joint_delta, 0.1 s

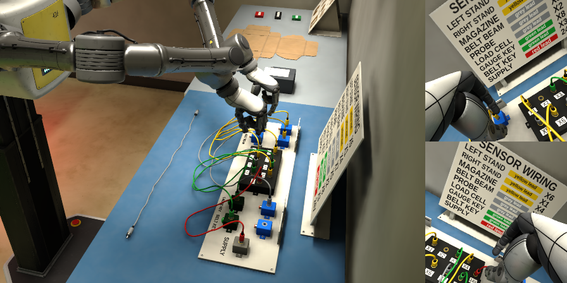R joints 95 38 -94 74 -110 52 -106, 758 -33 220, 3 11 -99, 100 -7 2, 10, tips 15 32 134, 16 70 136, 7 47 80, -11 43 71. L joints 87 51 -107 95 47 -43 91, 766 179 162, 1 -6 -100, -100 0 -1, 10, tips 15 -32 134, 16 -70 136, 7 -47 80, -11 -43 71. Torso joints 820. Base. Camera 908 -1108 926, -20 80 -57, 97 24 1

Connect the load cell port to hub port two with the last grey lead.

R528515455579462567528501t500500500i500500500m500501500r500500500 L530518459576471414510500t500500500i500500500m500500500r500500501 B500500500
